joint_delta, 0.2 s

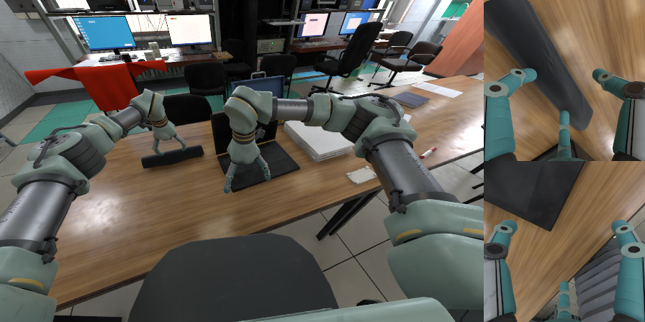R joints 94 22 -88 105 -123 113 31, 457 -50 888, 0 0 -100, -96 -26 0, 142, tips 0 -82 146, 71 41 147, -71 41 147. L joints 85 23 -85 48 -132 94 13, 712 254 823, 23 6 -97, 94 25 23, 92, tips 0 54 147, 47 -27 146, -47 -27 146. Torso joints 266. Base. Head -6 45. Camera 109 -9 1303, 70 -7 -71, -10 -99 0

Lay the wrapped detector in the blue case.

R500500500499500500499500t500499500i500500500m500500500 L491514496536505518516502t500501500i501499500m499499500 B500500500
